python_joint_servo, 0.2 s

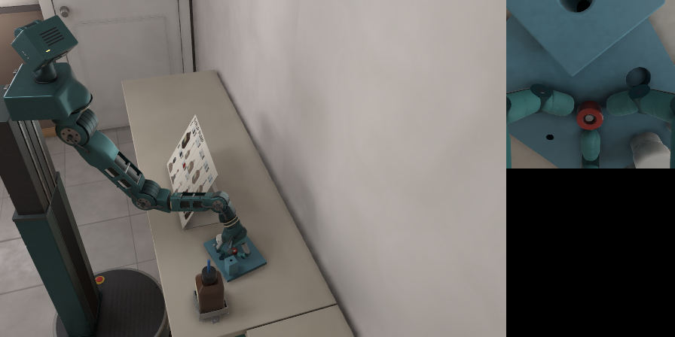R joints 12 27 69 -23 -64 -142, 572 -141 14, 0 0 -100, -70 71 0, 36, tips 0 -26 136, 22 13 137, -23 13 136. Torso joints 704. Base. Camera 463 -1207 1377, 12 75 -66, 99 -13 3
arm.servo_j([0.204, 0.477, 1.204, -0.407, -1.110, -2.481])
arm.gripper.move(0.036)
arm.move_thumb(0.000, -0.026, 0.136)
arm.move_index(0.022, 0.013, 0.137)
arm.move_middle(-0.023, 0.013, 0.136)
torso.move(0.704)
base.move(0.000, 0.000, 0.000)

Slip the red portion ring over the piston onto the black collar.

arm.servo_j([0.204, 0.477, 1.207, -0.407, -1.111, -2.481])
arm.gripper.move(0.033)
arm.move_thumb(0.000, -0.024, 0.136)
arm.move_index(0.020, 0.012, 0.137)
arm.move_middle(-0.021, 0.012, 0.136)
